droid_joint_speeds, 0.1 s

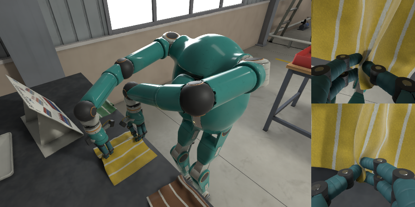R joints 94 15 -71 38 89 -91 -64, 567 -8 909, -11 2 -99, -27 96 4, 0, tips 0 -10 145, 12 4 147, -12 4 146. L joints 104 31 -92 97 -87 74 13, 416 -11 909, 6 5 -100, 27 -96 -3, 0, tips 0 7 145, 12 -9 148, -12 -9 145. Torso joints 480. Base. Camera 667 527 1513, -45 -67 -59, -81 58 -4

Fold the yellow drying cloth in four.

[0.15, 0.13, 0.11, 0.18, 0.04, -0.21, 0.12, 1.00, 0.000, 0.000, 0.000, 0.000, 0.000, 0.000, 0.000, 0.000, 0.000, 0.17, 0.13, 0.16, 0.08, 0.20, 0.18, -0.03, 1.00, 0.000, 0.000, 0.000, 0.000, 0.000, 0.000, 0.000, 0.000, 0.000, 0.000, 0.000, 0.000, 0.00]
